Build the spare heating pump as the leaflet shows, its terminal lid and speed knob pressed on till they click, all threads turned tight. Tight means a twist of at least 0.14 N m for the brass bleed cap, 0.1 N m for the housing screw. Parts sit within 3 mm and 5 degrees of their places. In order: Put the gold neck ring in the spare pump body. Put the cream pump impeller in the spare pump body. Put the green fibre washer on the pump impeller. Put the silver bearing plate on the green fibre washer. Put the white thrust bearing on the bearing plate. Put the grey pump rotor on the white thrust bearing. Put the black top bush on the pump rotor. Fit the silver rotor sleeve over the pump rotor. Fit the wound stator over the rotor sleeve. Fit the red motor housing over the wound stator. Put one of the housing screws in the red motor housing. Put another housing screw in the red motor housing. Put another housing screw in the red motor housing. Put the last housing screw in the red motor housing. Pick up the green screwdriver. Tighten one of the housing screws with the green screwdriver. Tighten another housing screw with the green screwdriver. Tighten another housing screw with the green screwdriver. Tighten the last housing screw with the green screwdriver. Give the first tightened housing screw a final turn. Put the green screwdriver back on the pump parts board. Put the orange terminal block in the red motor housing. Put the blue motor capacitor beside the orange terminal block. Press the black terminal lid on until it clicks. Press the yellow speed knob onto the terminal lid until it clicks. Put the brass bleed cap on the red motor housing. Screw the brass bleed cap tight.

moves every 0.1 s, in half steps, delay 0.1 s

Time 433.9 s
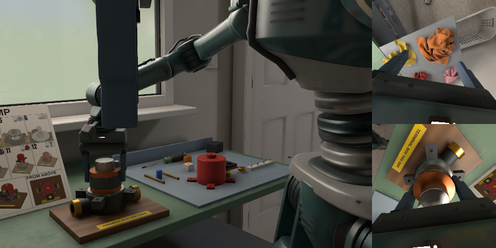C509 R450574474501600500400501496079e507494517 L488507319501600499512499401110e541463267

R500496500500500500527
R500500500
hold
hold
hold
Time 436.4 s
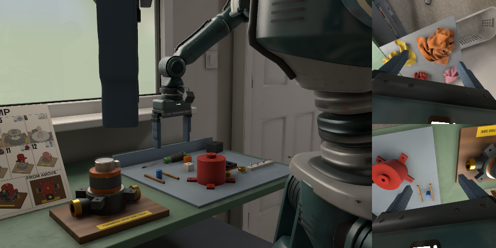C509 R493558509500600500434500425106e547458532 L488507319500600500512499401110e541463267

R573518559501460498500
R572518558500460500500
R570518560500462500500
R569522559500462500500
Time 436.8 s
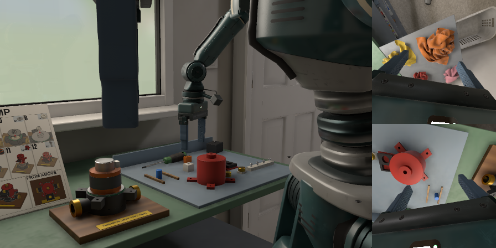C509 R508562522500600500458500409106e554449530 L488507319501600500512499401110e541463267

R562526551500464500500
R552528541502470501500
R533520526503480500500
R514510512
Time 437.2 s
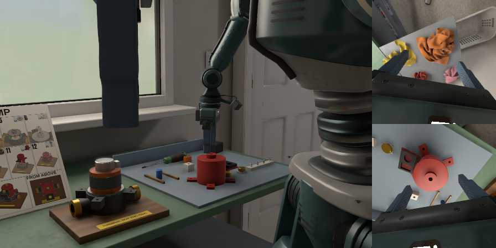C509 R521567532499600500480500402106e556446529 L488507319501600500512499401110e541463267

hold
hold
R498502499
R498520499
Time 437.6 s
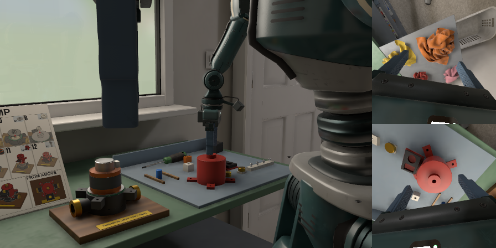C509 R522568533500600500482500402106e556446529 L488507319500600500512499401110e541463267

R500538500
R500548500e477538511
R500548500e483538510
R498538499e483532507
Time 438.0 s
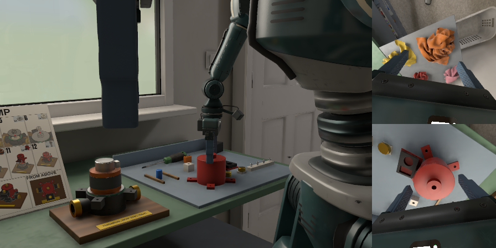C509 R521576533500600500482500402106e552451531 L488507319501600500512499401110e541463267

R500528500
R500516500
hold
R500500500
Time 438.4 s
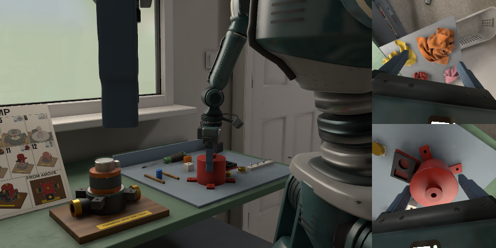C509 R521581533500600500482501402106e549456532 L488507319501600499512499401110e541463267

hold
R500500500498500499477
hold
hold
hold
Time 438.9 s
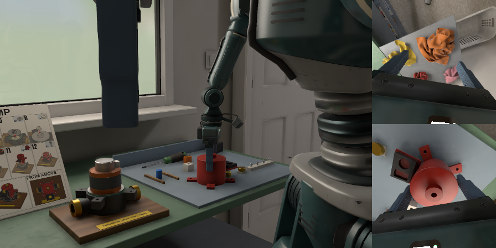C509 R521581533501600500482500402095e549456532 L488507319500600500512499401110e541463267

hold
hold
hold
R500494500
R498486499
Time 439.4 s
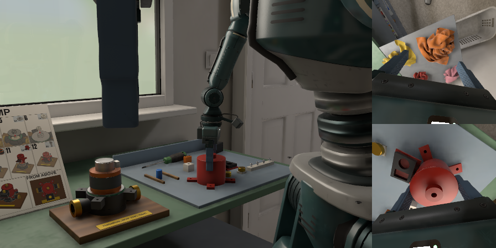C509 R521581533501600500482500402092e549456532 L488507319501600500512499401110e541463267

R489468492502510501500
R478452482502522501500
R463442469500532500500
R452442461500536500500
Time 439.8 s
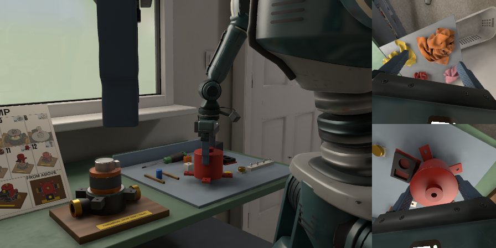C509 R518574530500600500472500404092e552453531 L488507319501600499512499401110e541463267

R445446453500538500500
R441450451500538500500
R441454451500538500500
R440458450499538502500
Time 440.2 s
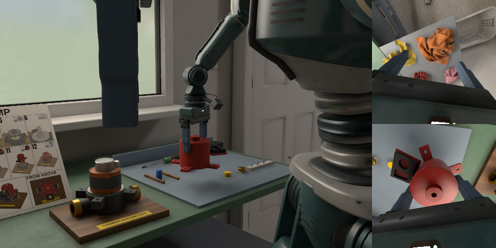C509 R506563520501600500447501415092e554451530 L488507319501600499512499401110e541463267

R440460450499538502500
R438460449500538500500
R438460449500538500500
R437462448500538500500
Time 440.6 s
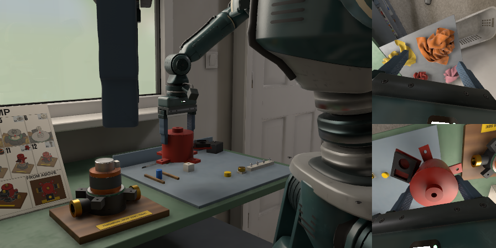C509 R493555510501600500425501434092e551455531 L488507319500600499512499401110e541463267

R438466449499538502500
R437466448499538502500
R437466448500538500500
R437468448498538499500
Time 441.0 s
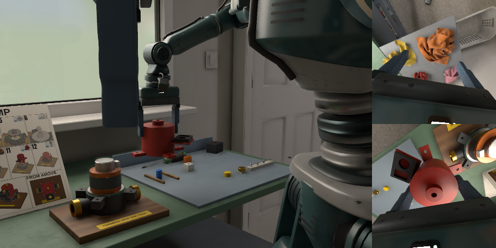C509 R480548499500600500410500457092e542463532 L488507319501600499512499401110e541463267

R435472447499538502500
R433474445499538502500
R433476445500538500500
R435482447500538500500e424536473
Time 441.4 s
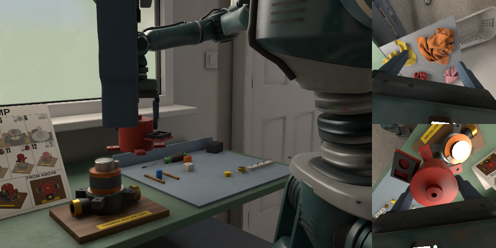C509 R466543488501600500401501484092e529473531 L488507319500600499512499401110e541463267

R435490447500536500500e425536467
R437498448499536502500e429532465
R453516459498532499500e448528470
R468526472500524500500
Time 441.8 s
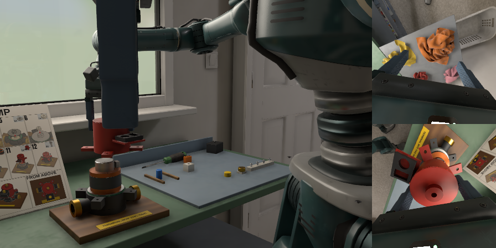C509 R452542476501600500401501511092e513482524 L488507319501600499512499401110e541463267

R486520488500514500500
hold
hold
hold
